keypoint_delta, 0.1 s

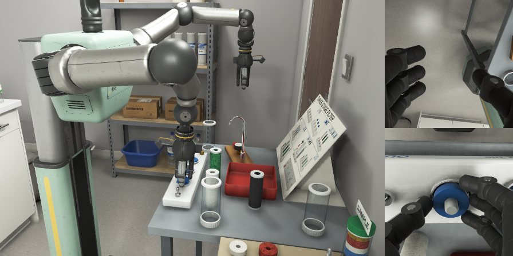R -30 522 937, -5 100 5, 10 -5 99, 39, tips 0 -27 146, 23 20 146, 0 30 147, -23 21 146. L 247 326 1502, 0 100 -1, -9 -1 -100, 52, tips 0 36 145, 23 -33 147, 0 -34 146, -23 -34 146. Base. Camera 1429, 0 34 94, 100 0 0

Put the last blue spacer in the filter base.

R500499500498501492500500508t500494500i500507500m500504499r500507500 L500500500500500495500500504t500501500i500500500m500500500r500500500 B500500500
